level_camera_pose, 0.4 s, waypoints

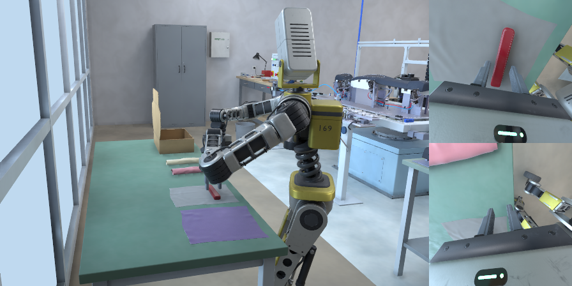R 26 498 1624, 3 100 -8, 94 0 35, 28. L 4 545 1438, 0 100 0, 97 0 26, 42. Base. Camera 580, 0 25 97, 100 -2 0
R506625656503600492594500535028 L501636609500600500597500526042 B500500500

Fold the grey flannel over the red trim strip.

R506624656 L501634609500600501597500526042
